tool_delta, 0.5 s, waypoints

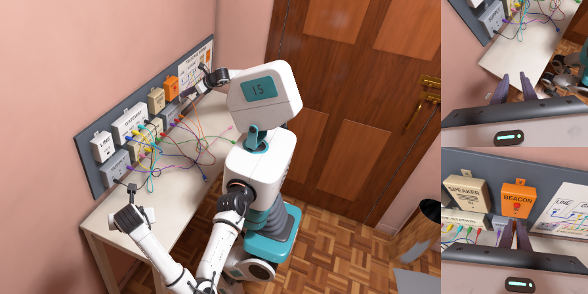R -136 836 1351, -71 62 33, 42 0 91, 12. L -233 883 619, -15 81 57, 97 0 25, 31. Base. Camera 1117, 4 66 75, 100 -6 0

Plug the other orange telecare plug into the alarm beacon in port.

R503501505501500499488 L500500500 B500500500
